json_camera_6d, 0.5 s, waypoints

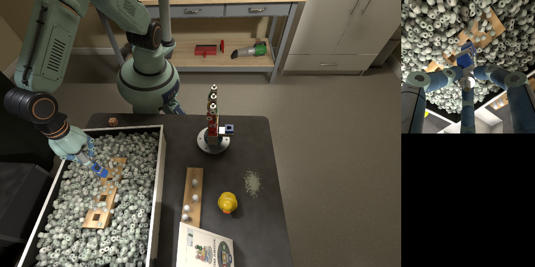R -375 83 662, 4 59 80, 97 -21 10, 18, tips 0 -17 145, 15 9 145, -15 8 145. Base. Camera 802, -5 -59 -81
{"arm": {"position": [-0.375, 0.083, 0.662], "rotation": [-0.228, -0.778, 0.585, 0.973, -0.209, 0.102], "gripper": 0.018, "thumb": [0.000, -0.017, 0.145], "index": [0.015, 0.009, 0.145], "middle": [-0.015, 0.008, 0.145]}, "base": [0.000, 0.000, 0.000]}

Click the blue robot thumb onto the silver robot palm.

{"arm": {"position": [-0.317, 0.050, 0.634], "rotation": [0.118, -0.806, 0.580, 0.992, 0.076, -0.097], "gripper": 0.003, "thumb": [0.000, -0.009, 0.142], "index": [0.007, 0.002, 0.141], "middle": [-0.006, 0.000, 0.140]}, "base": [0.000, 0.000, 0.000]}
